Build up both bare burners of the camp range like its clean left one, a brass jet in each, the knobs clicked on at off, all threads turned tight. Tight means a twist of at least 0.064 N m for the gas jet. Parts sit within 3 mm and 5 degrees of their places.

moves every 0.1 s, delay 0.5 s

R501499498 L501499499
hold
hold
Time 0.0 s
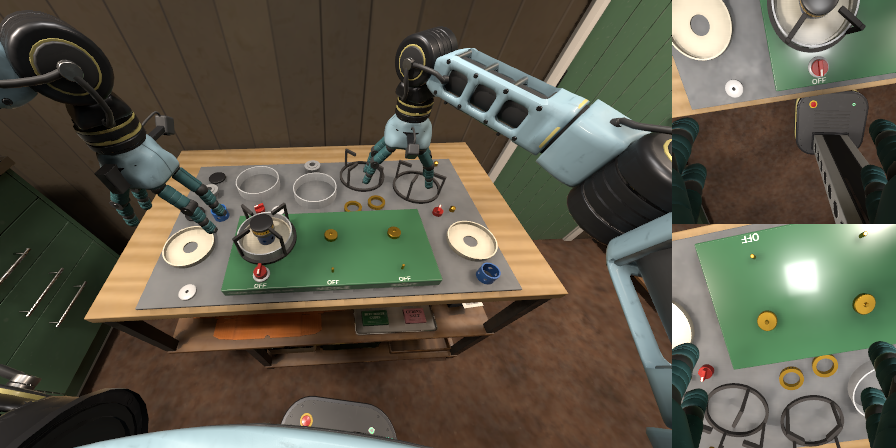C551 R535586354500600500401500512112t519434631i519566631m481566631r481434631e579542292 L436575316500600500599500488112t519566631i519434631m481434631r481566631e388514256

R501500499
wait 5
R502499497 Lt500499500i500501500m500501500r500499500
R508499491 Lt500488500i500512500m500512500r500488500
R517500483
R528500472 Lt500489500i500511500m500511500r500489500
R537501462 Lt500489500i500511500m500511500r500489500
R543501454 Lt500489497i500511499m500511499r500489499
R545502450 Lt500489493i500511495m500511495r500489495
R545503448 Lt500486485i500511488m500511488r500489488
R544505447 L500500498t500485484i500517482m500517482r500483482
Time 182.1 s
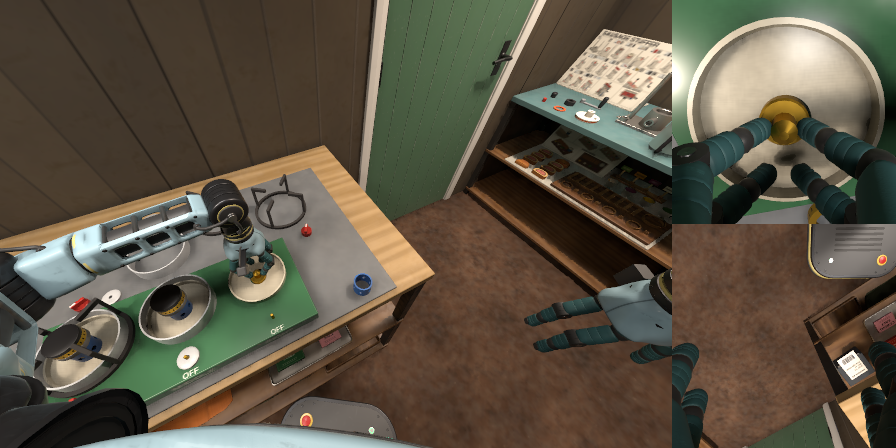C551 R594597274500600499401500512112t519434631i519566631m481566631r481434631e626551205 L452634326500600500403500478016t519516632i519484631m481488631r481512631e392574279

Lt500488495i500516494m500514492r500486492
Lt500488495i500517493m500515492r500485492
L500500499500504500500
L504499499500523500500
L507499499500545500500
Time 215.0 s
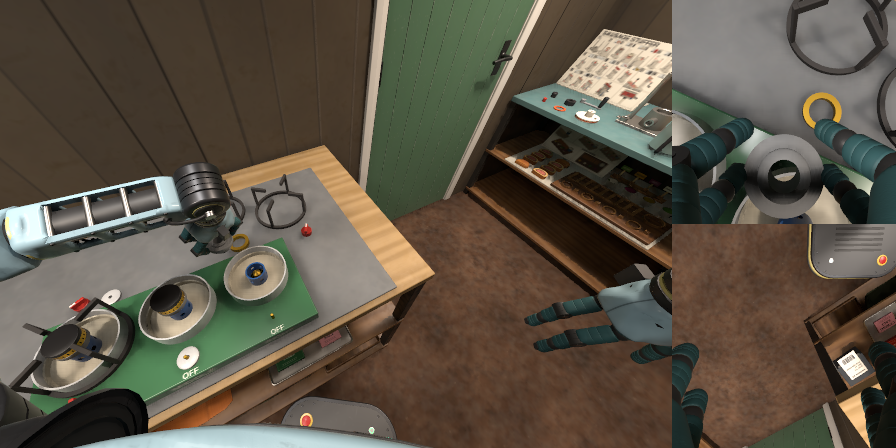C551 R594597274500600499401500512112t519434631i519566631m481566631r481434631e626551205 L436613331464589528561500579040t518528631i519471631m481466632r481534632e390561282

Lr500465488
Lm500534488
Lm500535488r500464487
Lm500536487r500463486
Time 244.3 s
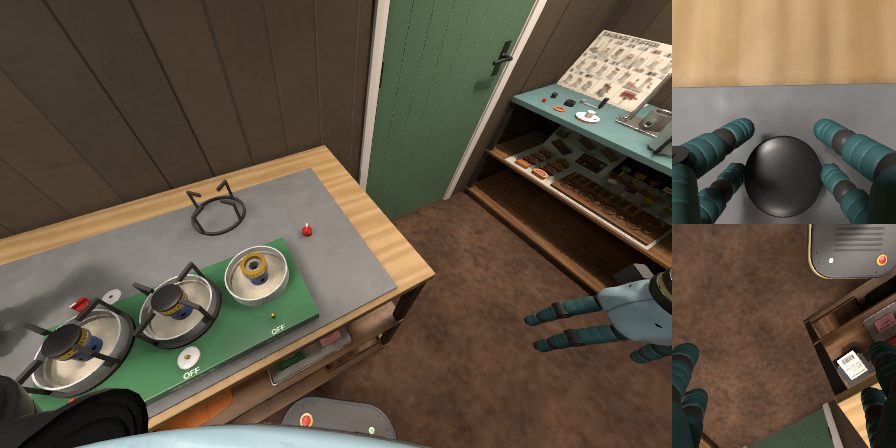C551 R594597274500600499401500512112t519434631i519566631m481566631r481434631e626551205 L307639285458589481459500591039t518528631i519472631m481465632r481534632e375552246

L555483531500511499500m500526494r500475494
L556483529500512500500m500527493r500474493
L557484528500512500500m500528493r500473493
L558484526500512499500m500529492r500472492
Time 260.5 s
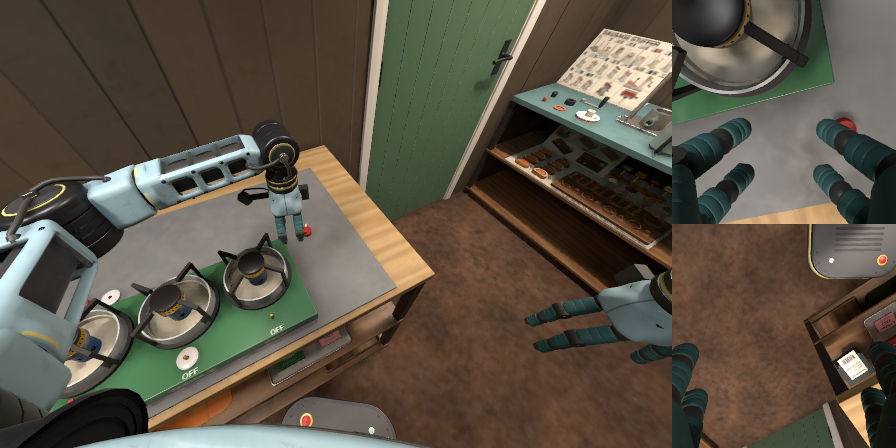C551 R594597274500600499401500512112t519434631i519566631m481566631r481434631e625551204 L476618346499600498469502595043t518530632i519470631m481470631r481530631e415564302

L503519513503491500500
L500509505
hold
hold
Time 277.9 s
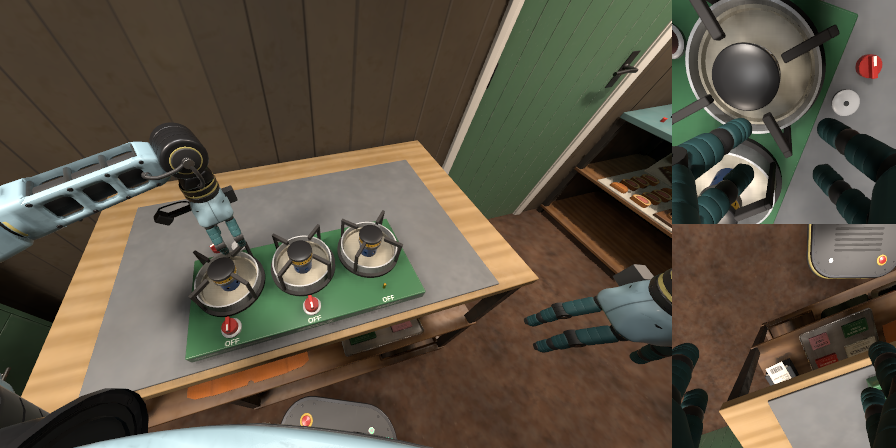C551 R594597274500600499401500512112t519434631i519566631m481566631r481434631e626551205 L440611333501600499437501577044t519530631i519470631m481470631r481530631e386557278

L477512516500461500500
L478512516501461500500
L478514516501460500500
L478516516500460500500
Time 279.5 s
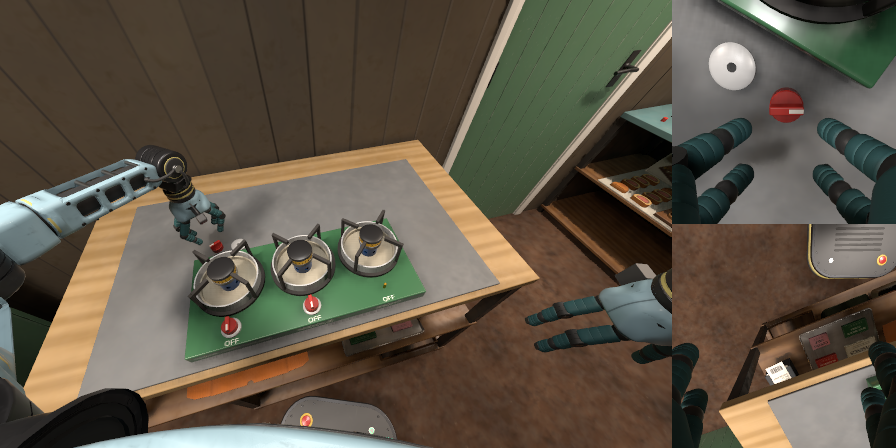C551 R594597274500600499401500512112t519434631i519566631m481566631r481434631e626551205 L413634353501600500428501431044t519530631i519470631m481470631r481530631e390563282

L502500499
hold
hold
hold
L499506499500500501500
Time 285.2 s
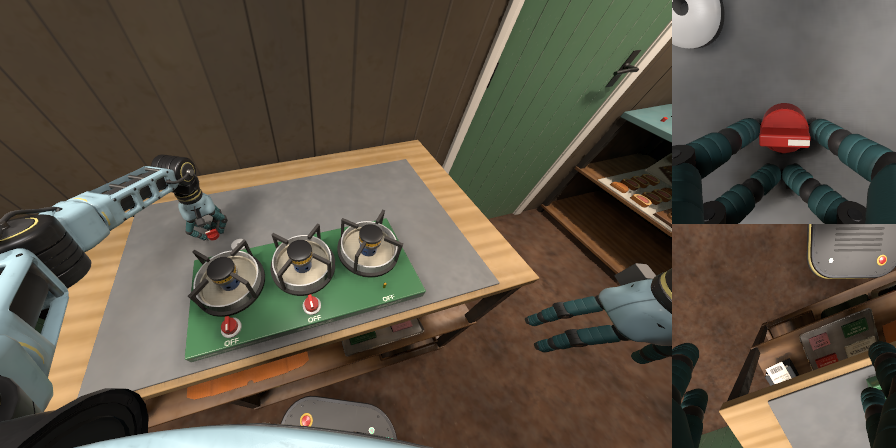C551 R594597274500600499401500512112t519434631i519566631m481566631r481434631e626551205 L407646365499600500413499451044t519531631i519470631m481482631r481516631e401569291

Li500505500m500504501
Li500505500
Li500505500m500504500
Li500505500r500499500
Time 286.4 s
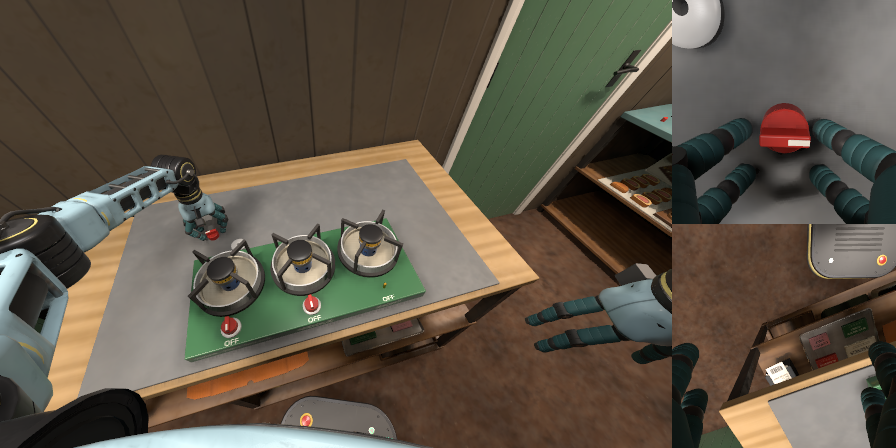C551 R594597274500600499401500512112t519434631i519566631m481566631r481434631e626551205 L408645364499600500412499452031t519523630i519475630m481477630r481521629e400568291

L510493496497539500500t500499500
L509495496497540500500e503494503
L509497496497540501500
L509499495497540501500
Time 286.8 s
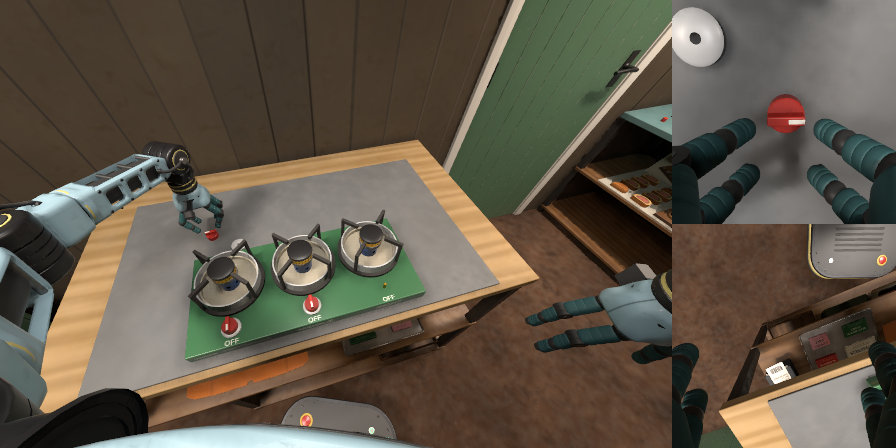C551 R594597274500600499401500512112t519434631i519566631m481566631r481434631e626551205 L410635364500600499401500483043t519530631i519471631m481472631r481528631e398565290

L510500495498539501500
L510501495498539501500
L509501495498539502500
L509501495498539502500
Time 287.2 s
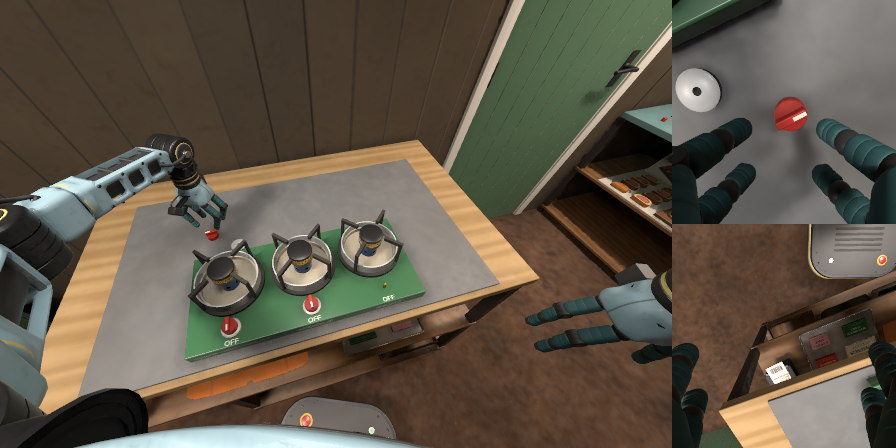C551 R594597274500600499401500512112t519434631i519566631m481566631r481434631e626551205 L413633363499600496403500526043t519529631i519470631m481471631r481529631e399563291

L509501496499539502500
L510501496499539502500
L510502495499540503500
L509502495500540503500
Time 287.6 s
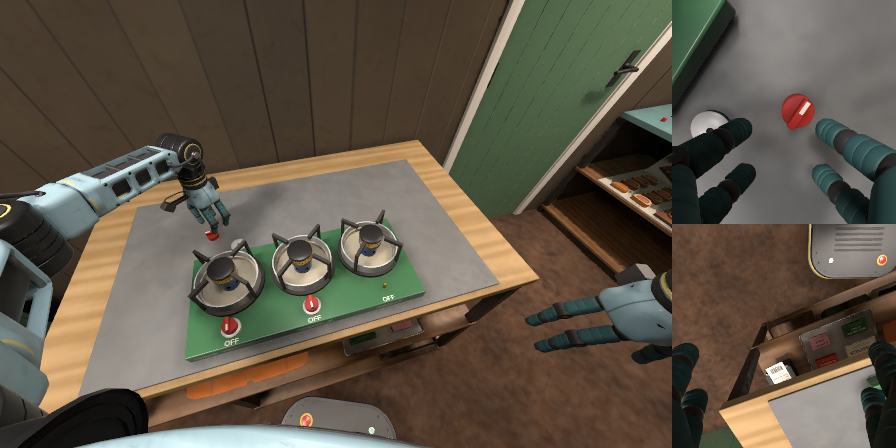C551 R594597274500600499401500512112t519434631i519566631m481566631r481434631e626551205 L416633361494600495432500573042t519529631i519471631m481471631r481529631e399563292

L509502495500539503500
L509501495500539502500
L509502495500539502500
L509502495501539502500
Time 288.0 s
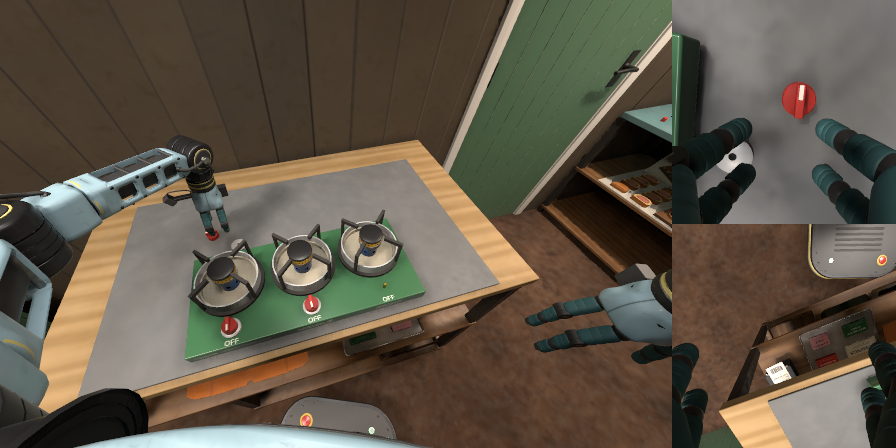C551 R594597274500600499401500512112t519434631i519566631m481566631r481434631e626551205 L419634360489599497468500595042t519529631i519471631m481471631r481529631e399563291

L509503495501539503500
L509503494502539503500
L509503495502540502500
L508506495502537501500
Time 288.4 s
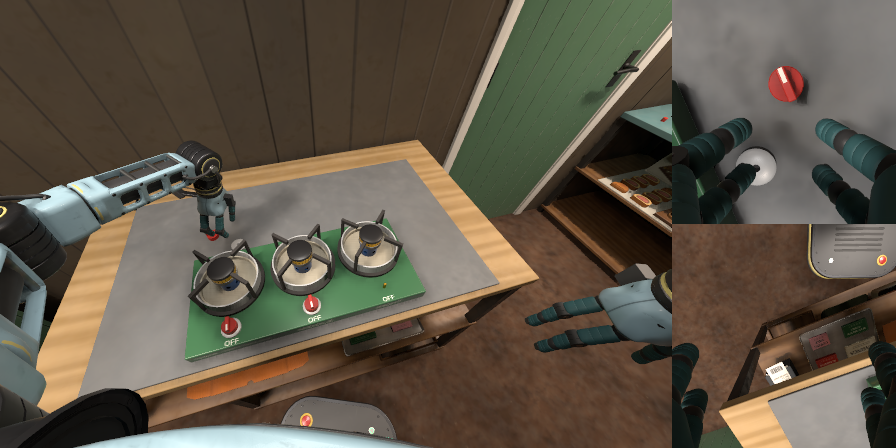C551 R594597274500600499401500512112t519434631i519566631m481566631r481434631e626551205 L422634359486599503517499599042t519529631i519471631m481471631r481529631e397563290

L507511495501532501500
L504512496501523501500
L502507498
Le500497501
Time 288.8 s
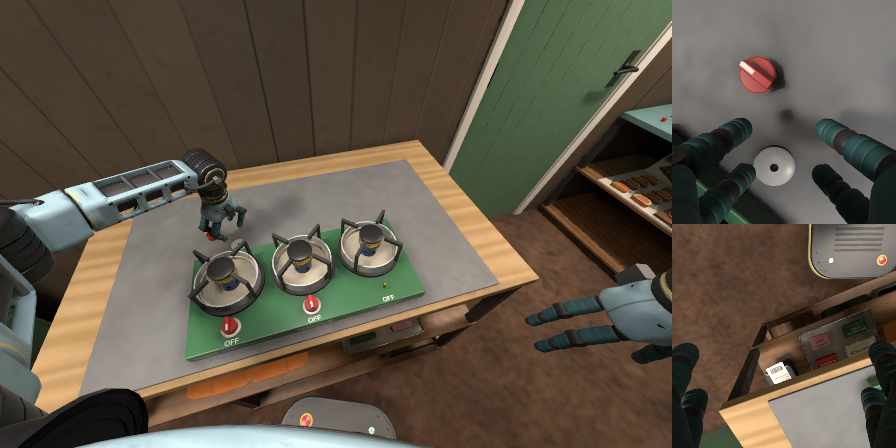C551 R594597274500600499401500512112t519434631i519566631m481566631r481434631e626551205 L426636357485598512561500579042t519529631i519471631m481471631r481529631e394562287

hold
hold
hold
hold
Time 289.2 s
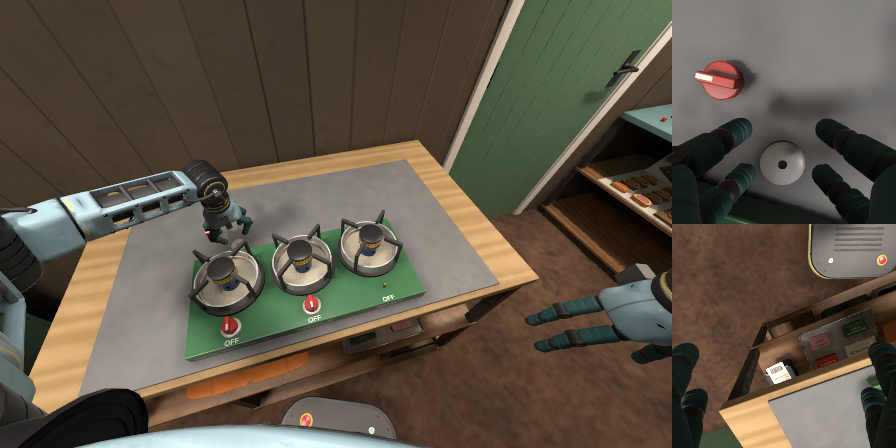C551 R594597274500600499401500512112t519434631i519566631m481566631r481434631e626551205 L428639356490598518586500551042t519529631i519471631m481471631r481529631e393563286

Lt500502500i500499500m500498500r500502500
Lt500511502i500490502m500489502r500511502
Lt500522502i500476502m500476502r500524502
Lt500530500i500472501m500472501r500528501
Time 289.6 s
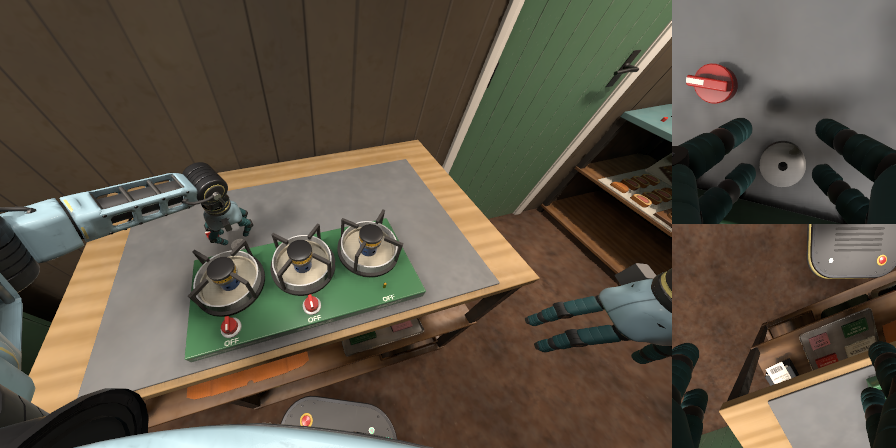C551 R594596274500600499401500512112t519434631i519566631m481566631r481434631e626551205 L428639356490598518586500550042t519529631i519471631m481471631r481529631e393562286

Lt500526498i500473498m500473498r500527498
Li500482497m500482497r500518497
Lr500510498
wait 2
Lt500489500i500512500m500512500r500488500
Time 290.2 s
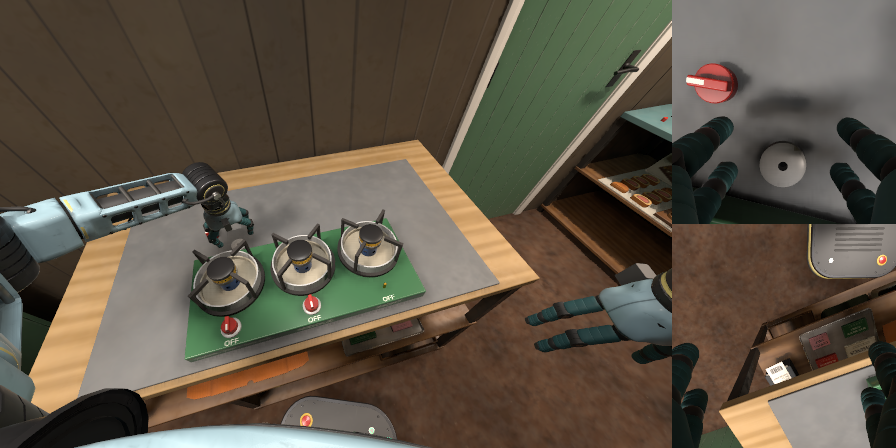C551 R594597274500600499401500512112t519434631i519566631m481566631r481434631e626551205 L428639356490598518586500550091t519555633i519448634m481448634r481552633e393562286

L500500499
L499501499t500490500i500512500m500512500r500489500
L499502499t500490499i500511499m500511499r500490499
L499502500t500490500i500511498m500511498r500489499
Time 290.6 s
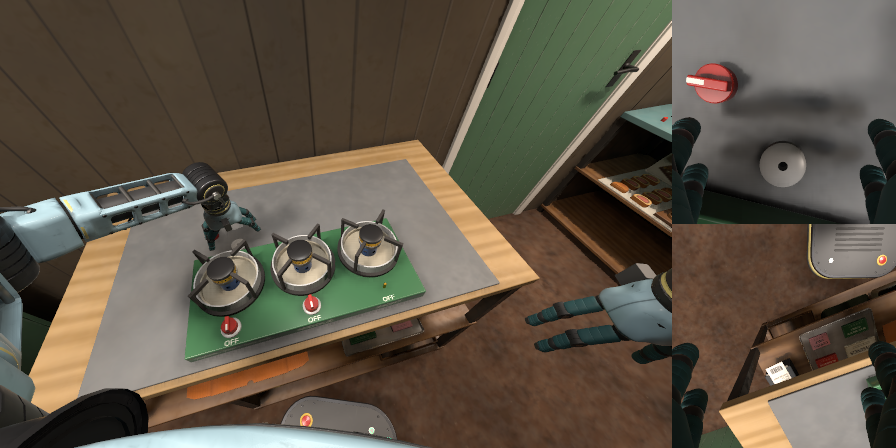C551 R594597274500600499401500512112t519434631i519566631m481566631r481434631e626551205 L428639356490598518586500550112t519565631i519435631m481435631r481566631e393562286

L500502500t500489495i500511492m500511492r500489494
L500502499t500488487i500514485m500514485r500487487
L500503499t500484482i500516483m500516483r500483482
Lt500492495i500505500m500505500r500494499
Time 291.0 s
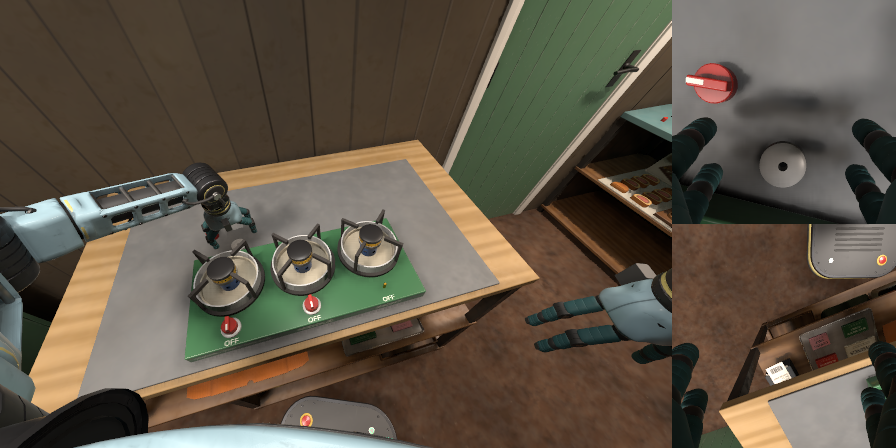C551 R594597274500600499401500512112t519434631i519566631m481566631r481434631e626551205 L428640356490598518586500550087t519552632i519449631m481449631r481552631e393562286

L500502499t500491498i500514496m500514496r500485495
L500502499t500498498i500501499m500501499r500498498
L499503499t500492494i500514491m500514491r500487492
L499503499t500487491i500520487m500520487r500480488
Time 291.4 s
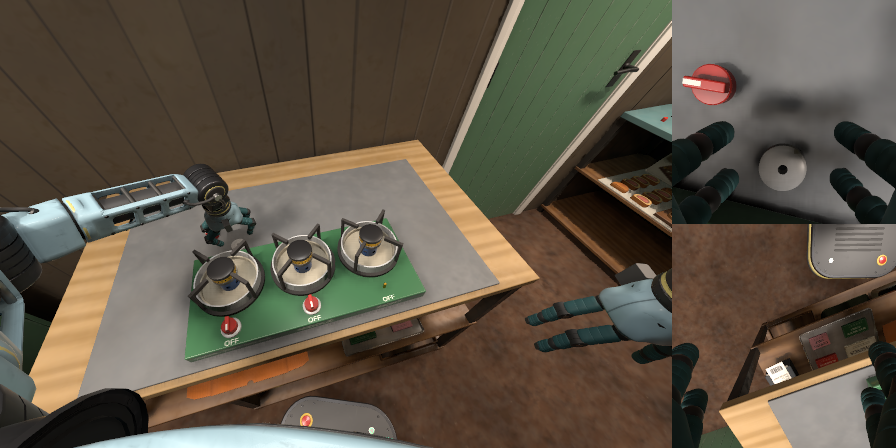C551 R594597274500600499401500512112t519434631i519566631m481566631r481434631e626551205 L428641357490598518586500550054t519535620i519465619m481465619r481536621e393563286

L499503499t500501499i500499499m500499499r500501499
L500508499t500496495i500505494m500505494r500494493
L500513499t500505498i500489499m500489499r500510498
L500516499t500505500i500491501m500490501r500509500
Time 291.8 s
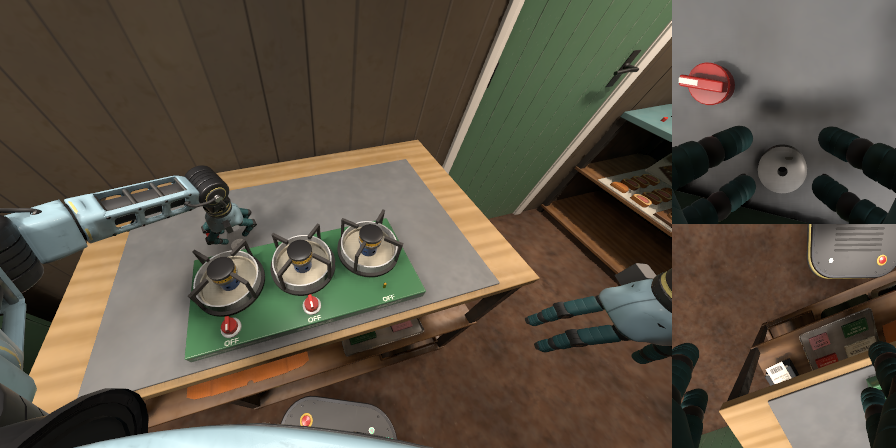C551 R594597274500600499401500512112t519434631i519566631m481566631r481434631e626551205 L428642357490598518586500550038t519527616i519474616m481474616r481526617e393563286

L500515499i500490503m500490503
L500509499
L500504499
hold
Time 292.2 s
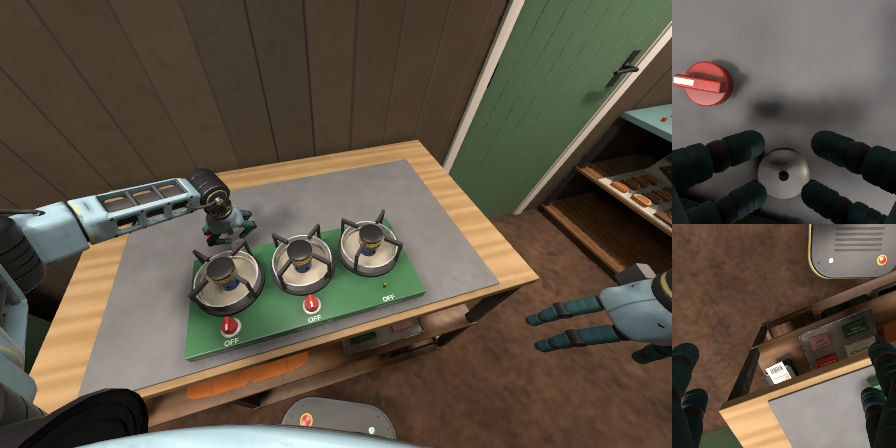C551 R594596274500600499401500512112t519434631i519566631m481566631r481434631e626551205 L428644357490598518586500550024t519522610i519481610m481482610r481518610e394564287

hold
hold
hold
L500500499
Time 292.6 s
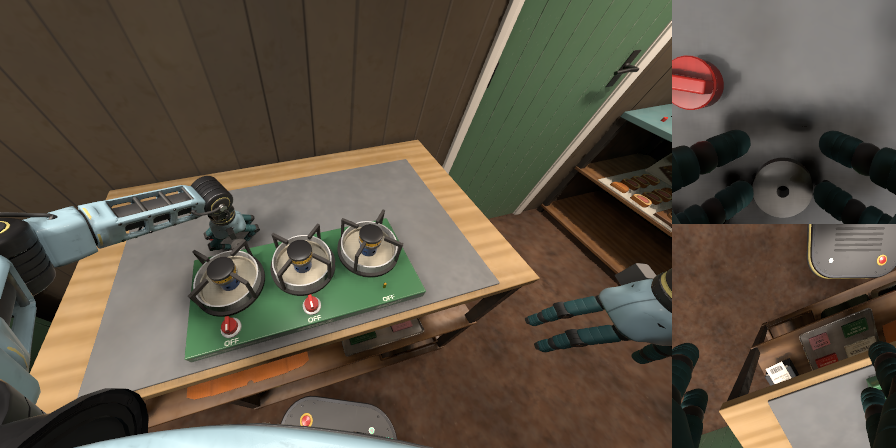C551 R594597274500600499401500512112t519434631i519566631m481566631r481434631e626551205 L428648356490598518586500550040t519528612i519472613m481472613r481528612e395566287

hold
L500501499
hold
L499501499
Lt500491497i500508497m500508497r500491497
hold
Lt500492497i500508497m500508497r500495498
L500501499t500501498i500501497m500502497r500499497
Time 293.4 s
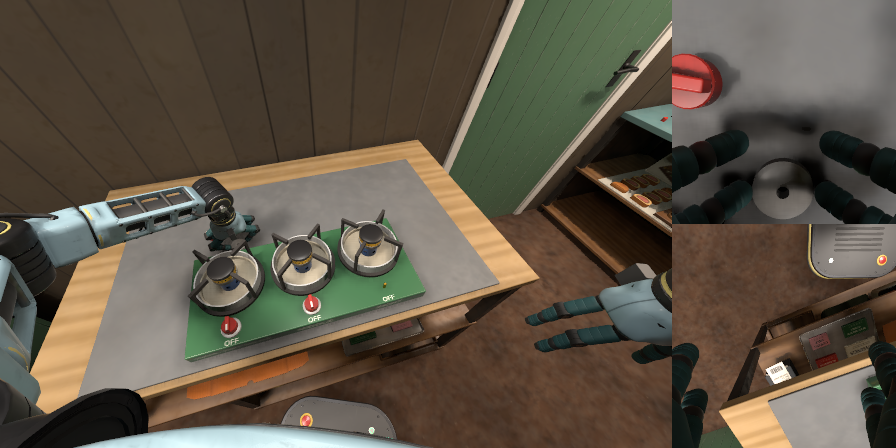C551 R594597274500600499401500512112t519434631i519566631m481566631r481434631e626551205 L428649356490598518586500550040t519528612i519472613m481472613r481528612e395566287

L500501499t500502498i500501497m500503497r500497497
Lt500502499i500500498
Lt500496499i500504498m500506498r500494498
Li500504499m500506498r500494498
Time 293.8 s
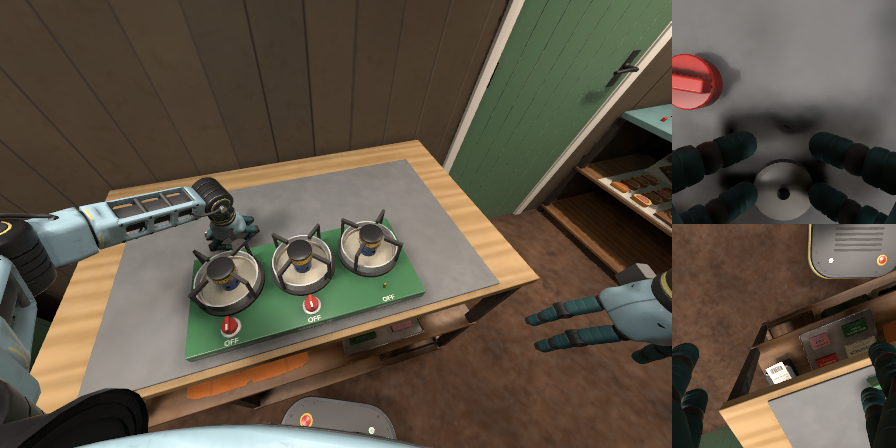C551 R594597274500600499401500512112t519434631i519566631m481566631r481434631e626551205 L428649357490598518586500550025t519520610i519479610m481477611r481523611e395566287

hold
Lm500507497r500493497
Lt500499500i500502500
Lt500499499i500502499m500508496r500492496
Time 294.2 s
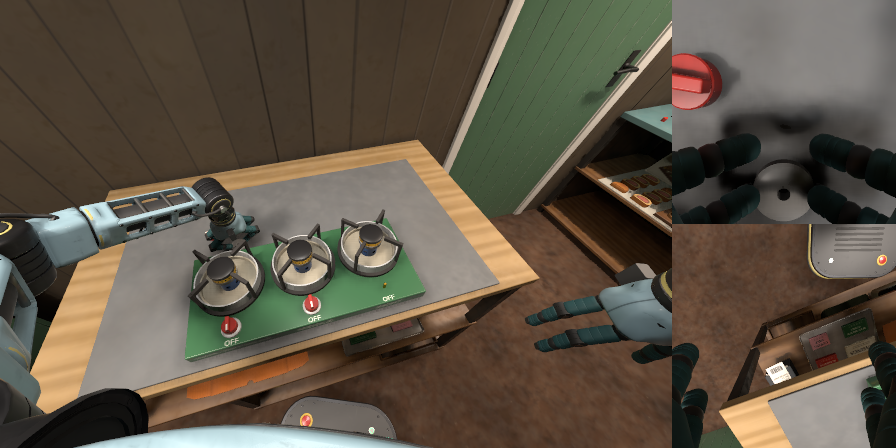C551 R594597274500600499401500512112t519434631i519566631m481566631r481434631e626551205 L428649356490598518586500550025t519521608i519480608m481477609r481523609e395566287

Lt500498499i500503499m500509496r500491496
Li500503498m500509495r500490495
Lm500510495
Lt500499499m500511494r500489494
Lt500498499i500502499
Li500502499m500512494r500488494
hold
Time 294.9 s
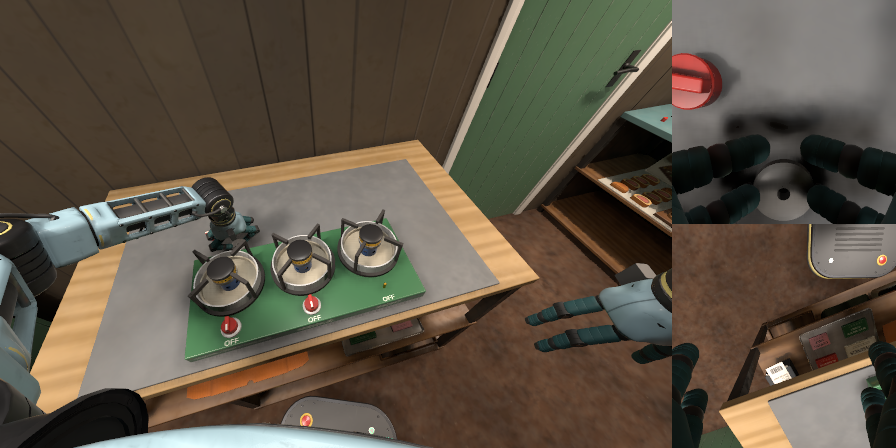C551 R594597274500600499401500512112t519434631i519566631m481566631r481434631e626551205 L428649356490598518586500550013t519516607i519486605m481477609r481522609e395566287

Lt500503503i500494505m500505500r500495500
L500497499t500504503i500494505m500506500r500494500
L500494499m500507499
L500487500500500501500m500508498r500493498
L500477499500501501500m500508497r500492497
L503464498500503500500m500509496r500491496
L508453496500508500500m500510496r500490496
L516446493500514500500m500510495r500490495
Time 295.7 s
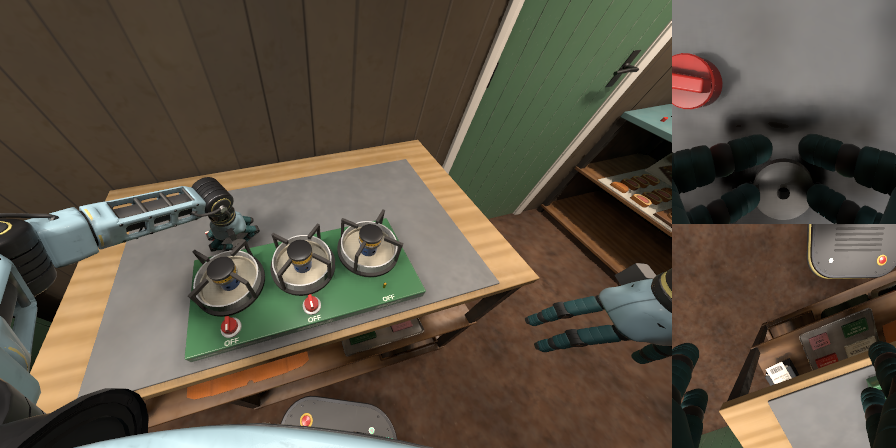C551 R594597274500600499401500512112t519434631i519566631m481566631r481434631e626551205 L428649356490598518586500550017t519517609i519483608m481477611r481522611e395566287

L525444489500522500500m500511494r500489494
L533448485499529500500m500512493r500488493
L539454483499535500500
L543463482499538500500m500513492r500487492
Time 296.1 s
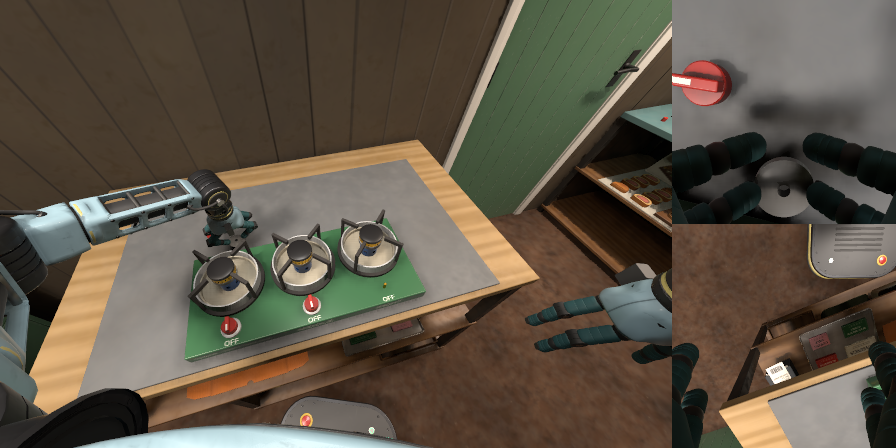C551 R594596274500600499401500512112t519434631i519566631m481566631r481434631e626551205 L429637356490598519588500547020t519518609i519482609m481478612r481522612e392562285

L544470481499540500500m500514491r500486491
L545477481499540500500r500486490
L545481481499540500500m500515490r500485490e509493511
L545485481499540500500m500515489r500484489e511492513
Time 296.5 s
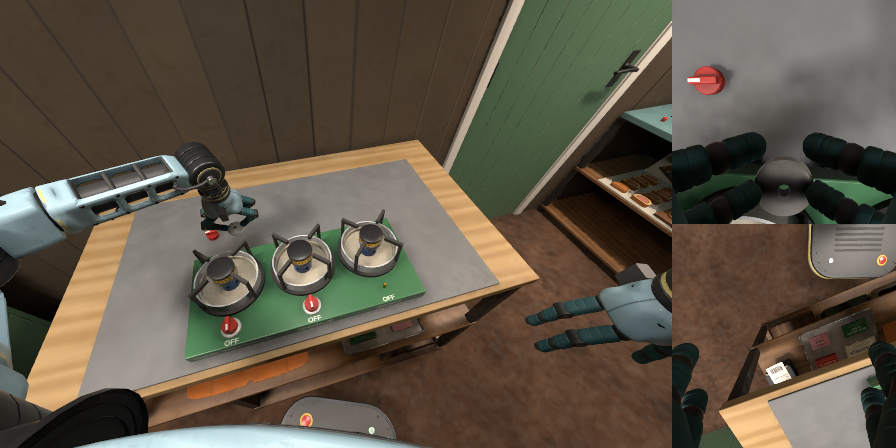C551 R594597274500600499401500512112t519434631i519566631m481566631r481434631e626551205 L438621352495598521597500522020t519518609i519482609m481478612r481522612e390557284

L544487481500540499500m500516489r500484489e514496514
L544489482500539499500m500517488r500483488e517498516
L544492481499539499500m500517487r500483487
L544493482499539499500m500518487r500482486
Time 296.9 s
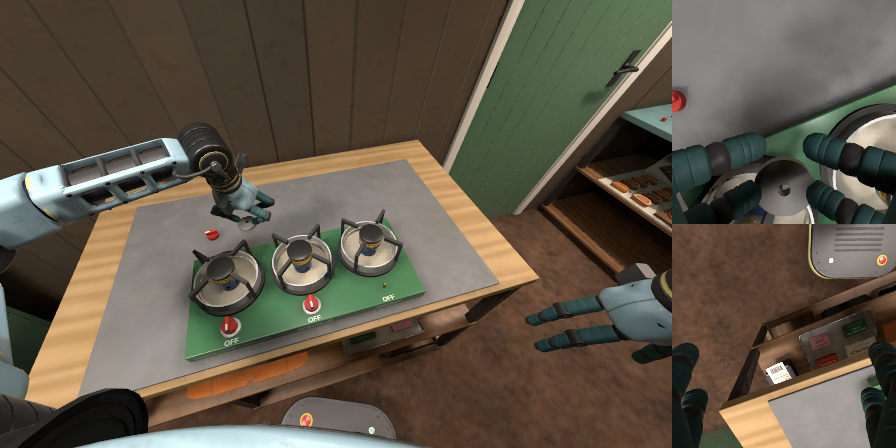C551 R594597274500600499401500512112t519434631i519566631m481566631r481434631e626551205 L454611346504598521597501474020t519518609i519482609m481478612r481522612e393554287

L544495482499540499500m500518486
L544496482500540499500m500519485r500481485
L544497481500539500500r500480485
L544498481500539500500m500520484r500480484
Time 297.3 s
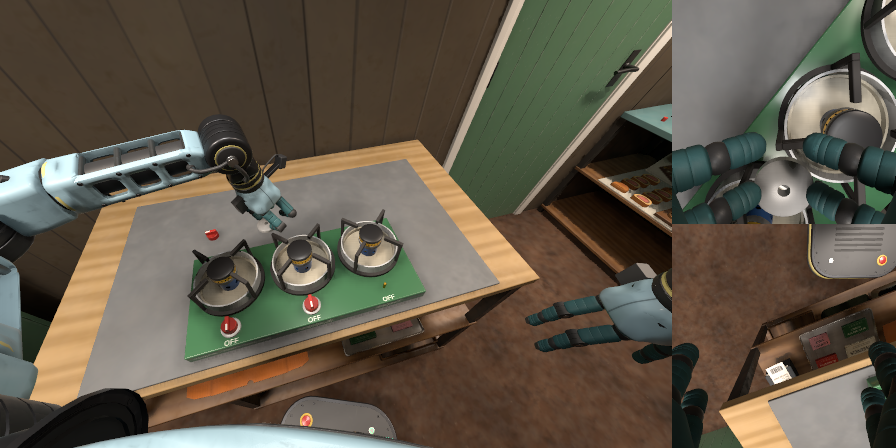C551 R594597274500600499401500512112t519434631i519566631m481566631r481434631e626551205 L470606340513598516573501432020t519518609i519482609m481478612r481522612e398553292

L544500481500539500500
L544502482500539499500m500521483r500479483
L544504482500539499500m500521482r500478482
L544507482500539499500m500522482
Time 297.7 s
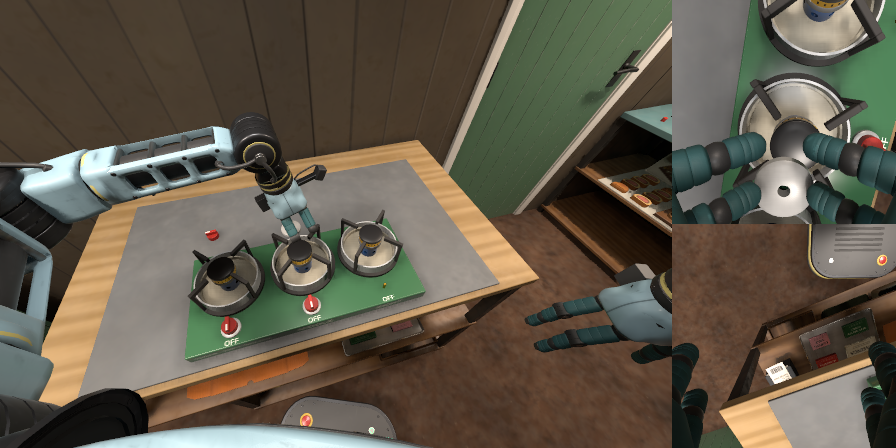C551 R594597274500600499401500512112t519434631i519566631m481566631r481434631e625551205 L486605333519598507532500405020t519518609i519482609m481478611r481522611e407554299

L543510482500539499500m500522481r500477481
L544515482500539499500m500523480r500477480
L544522482500539499500
L541532483500536500500m500524479r500476479
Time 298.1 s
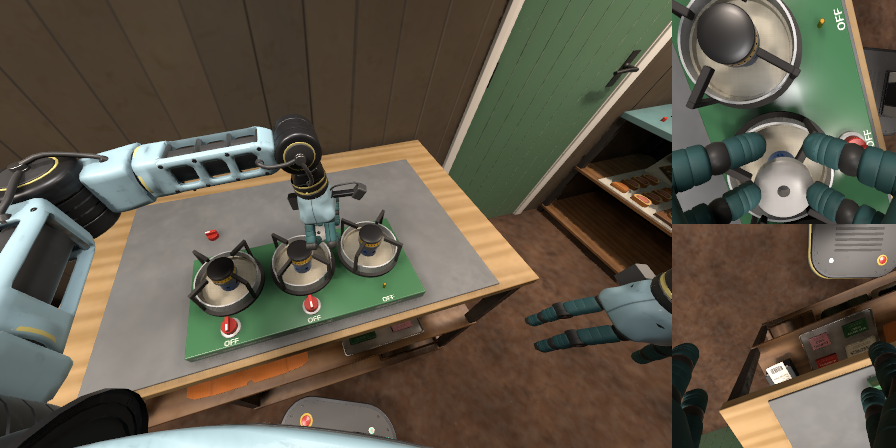C551 R594597274500600499401500512112t519434631i519566631m481566631r481434631e625551205 L502605327520598497484500401020t519518609i519482609m481478611r481522611e420555305

L534542485500531500500
L525546489501523499500
L514544493501513499500m500525478r500475478
L505532496501506499500
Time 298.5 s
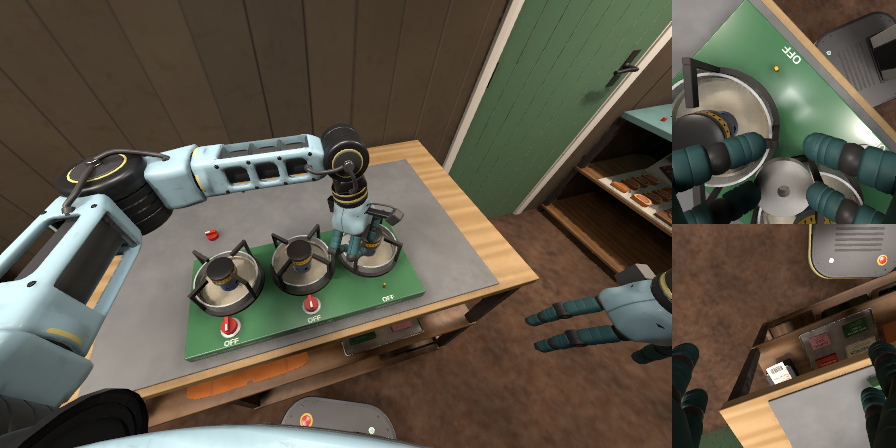C551 R594597274500600499401500512112t519434631i519566631m481566631r481434631e625551205 L518609320516598487440499420020t519518609i519482609m481478611r481522611e437558308

L500517498r500474478
L498506499m500526478
Lm500526477r500473477
hold
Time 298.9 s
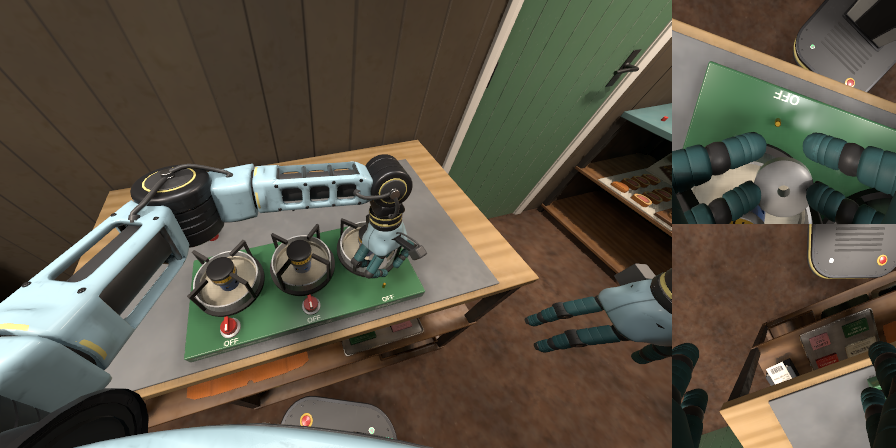C551 R594597274500600499401500512112t519434631i519566631m481566631r481434631e625551205 L530624315510598482415499447020t519518609i519482609m481478611r481522611e450565307

Lm500527477
hold
hold
L498499499
